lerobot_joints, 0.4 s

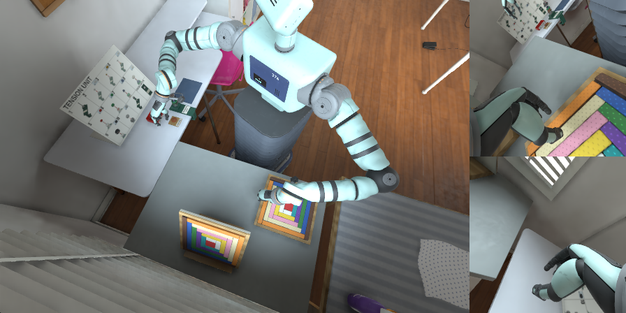R joints 33 67 -24 125 74 -95 81, 469 -280 133, -1 0 -100, 100 0 -1, 18, tips 12 18 105, 12 61 106, 6 36 62. L joints 24 77 -33 120 95 -65 -4, 389 290 45, -3 19 -98, -47 87 18, 18, tips 13 -18 104, 13 -60 105, 6 -37 60. Torso joints 243. Base. Camera 623 330 940, -29 -29 -91, -70 72 0
{"right_j1.pos": 32.5, "right_j2.pos": 66.8, "right_j3.pos": -24.2, "right_j4.pos": 125.4, "right_j5.pos": 74.2, "right_j6.pos": -95.3, "right_j7.pos": 81.0, "right_grip.pos": 23, "right_thumb_x.pos": 12.4, "right_thumb_y.pos": 17.7, "right_thumb_z.pos": 104.6, "right_index_x.pos": 12.2, "right_index_y.pos": 61.2, "right_index_z.pos": 105.9, "right_middle_x.pos": 5.7, "right_middle_y.pos": 35.9, "right_middle_z.pos": 61.6, "left_j1.pos": 24.0, "left_j2.pos": 77.2, "left_j3.pos": -33.3, "left_j4.pos": 120.3, "left_j5.pos": 94.7, "left_j6.pos": -64.8, "left_j7.pos": -3.9, "left_grip.pos": 23, "left_thumb_x.pos": 12.7, "left_thumb_y.pos": -18.1, "left_thumb_z.pos": 104.4, "left_index_x.pos": 12.7, "left_index_y.pos": -60.4, "left_index_z.pos": 105.0, "left_middle_x.pos": 5.7, "left_middle_y.pos": -37.3, "left_middle_z.pos": 60.0, "t1.pos": 243.1, "forward.pos": 0.0, "left.pos": 0.0, "turn_left.pos": 0.0}

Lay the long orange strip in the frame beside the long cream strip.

{"right_j1.pos": 32.5, "right_j2.pos": 66.8, "right_j3.pos": -24.2, "right_j4.pos": 125.4, "right_j5.pos": 74.2, "right_j6.pos": -95.3, "right_j7.pos": 81.0, "right_grip.pos": 23, "right_thumb_x.pos": 12.4, "right_thumb_y.pos": 17.1, "right_thumb_z.pos": 104.6, "right_index_x.pos": 12.1, "right_index_y.pos": 60.8, "right_index_z.pos": 105.8, "right_middle_x.pos": 5.6, "right_middle_y.pos": 36.0, "right_middle_z.pos": 61.9, "left_j1.pos": 24.6, "left_j2.pos": 78.1, "left_j3.pos": -32.9, "left_j4.pos": 121.0, "left_j5.pos": 96.0, "left_j6.pos": -65.2, "left_j7.pos": -3.3, "left_grip.pos": 23, "left_thumb_x.pos": 12.4, "left_thumb_y.pos": -17.9, "left_thumb_z.pos": 104.4, "left_index_x.pos": 12.6, "left_index_y.pos": -60.5, "left_index_z.pos": 105.0, "left_middle_x.pos": 5.7, "left_middle_y.pos": -36.5, "left_middle_z.pos": 62.5, "t1.pos": 243.1, "forward.pos": 0.0, "left.pos": 0.0, "turn_left.pos": 0.0}
